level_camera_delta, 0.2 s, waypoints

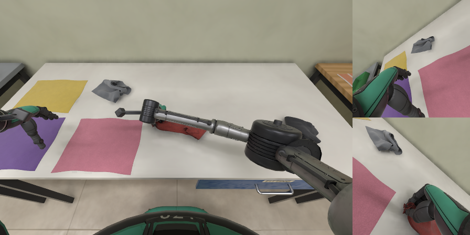R -100 540 392, -1 100 -1, -1 1 100, 0, tips 14 38 125, 22 53 126, 2 53 126, -13 47 122, -28 49 109. L -438 421 272, 1 100 0, 18 0 -98, 96, tips 15 12 123, 21 -106 124, 4 -106 125, -12 -107 122, -28 -105 102. Base. Head 0 49. Camera 1359, 0 79 61, 100 0 0

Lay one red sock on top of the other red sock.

R507482500500500507499t506542478i497476489m503488494r500500500l500500500 L500500500t500500501i500500500m500500500r500500500 B500500500
